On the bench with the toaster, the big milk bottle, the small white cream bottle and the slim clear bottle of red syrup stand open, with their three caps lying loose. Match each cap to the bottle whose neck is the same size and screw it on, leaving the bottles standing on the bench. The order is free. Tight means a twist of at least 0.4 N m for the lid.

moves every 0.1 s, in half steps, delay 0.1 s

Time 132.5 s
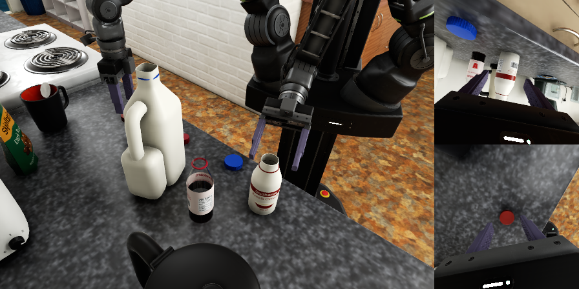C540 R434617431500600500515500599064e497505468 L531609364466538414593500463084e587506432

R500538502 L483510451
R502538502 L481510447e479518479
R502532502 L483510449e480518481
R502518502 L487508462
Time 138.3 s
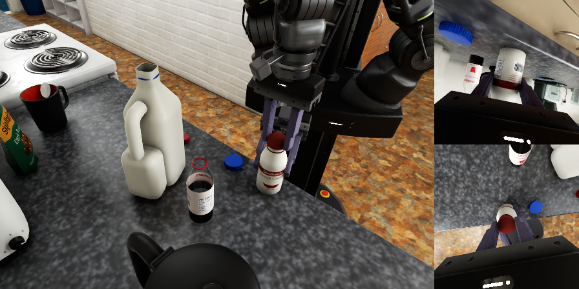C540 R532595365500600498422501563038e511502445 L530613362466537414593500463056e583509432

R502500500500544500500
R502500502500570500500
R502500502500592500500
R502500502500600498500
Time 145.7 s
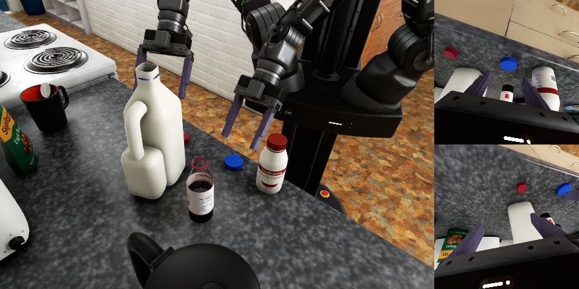C540 R463595412483577439597500474110e504539533 L514612386462576448580500440071e599500424

R504498501 L500504498502500500491
L497512494
R504498501 L495524491
L493532489
L492536487
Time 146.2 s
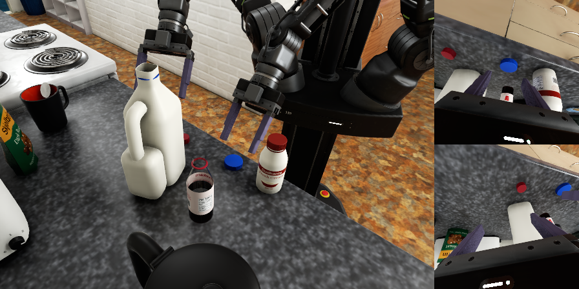C540 R464595412483577439597500474110e504539533 L513614385462577449580500440071e597501424

L494536487
L495530489
L495522491
L497514495
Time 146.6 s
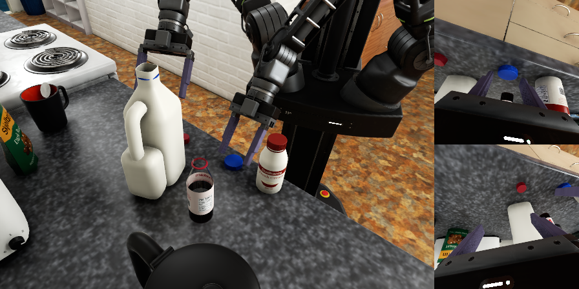C540 R464595412483577439597500474110e504539533 L511623382462577448580500441062e590505424

L500508498500500500476
L502502498
hold
hold
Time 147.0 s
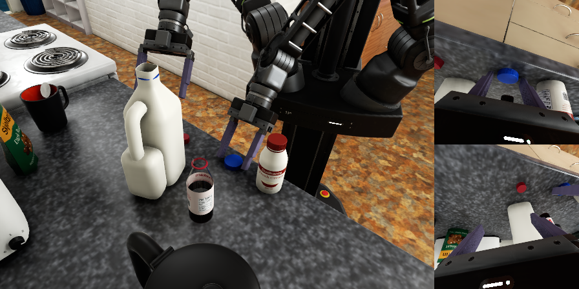C540 R464595412483577439597500474110e504539533 L510625381462577448580500440062e588506424

hold
hold
hold
hold
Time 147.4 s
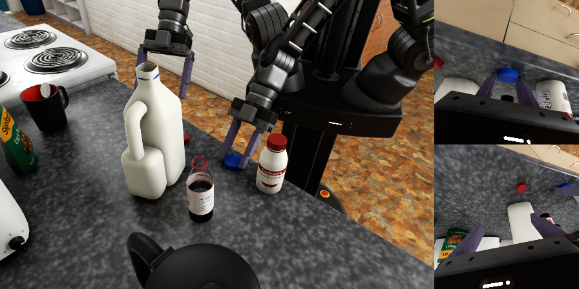C540 R464595412483577439597500474110e504539533 L510625381462577448580500440045e588506424

R502498498 L502496500500500500492
R510498483e486494486 L502488500
R519498462 L500476500
R531500436 L496454497
R537500420 L490430497500498500500
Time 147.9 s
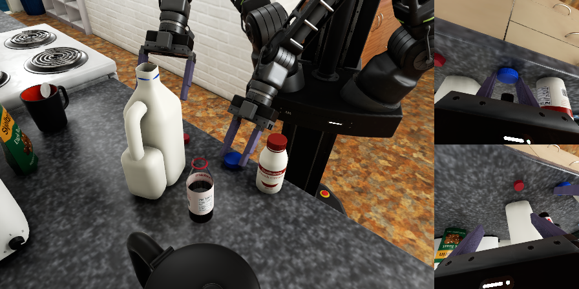C540 R466595408483577439597500474110e502537530 L510623381462577448580500440045e590505423

R534498430 L478408495500496502500
R523496453500500500500 L468394496500496502500
R513496478e489486476 L464386495500494502500
L462384495498494502500
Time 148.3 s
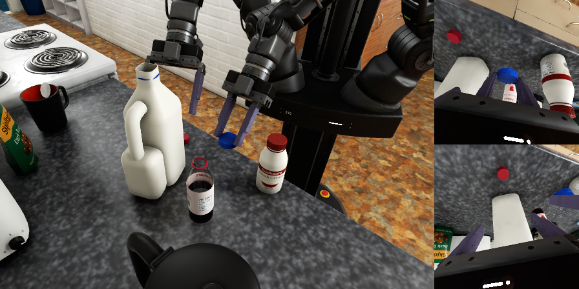C540 R472595394483578439596500474110e497523516 L505604380462576448582501442045e599501421

L462384495498494500500
R502500500 L460384495498494502500
L457386492496494501500
L451390491494492501500
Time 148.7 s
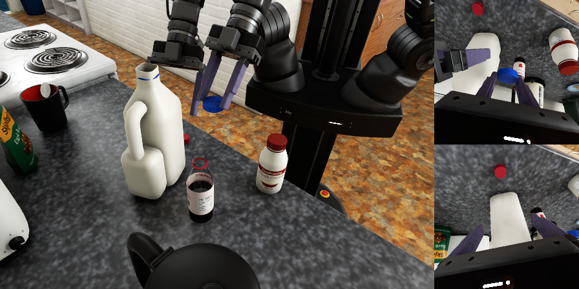C540 R472595393483578439596500474110e496523516 L496578379464576445584501446045e601500420

L440398494494492503500
L432410493491490505500
L425434490491488505500
L419462491491488505500
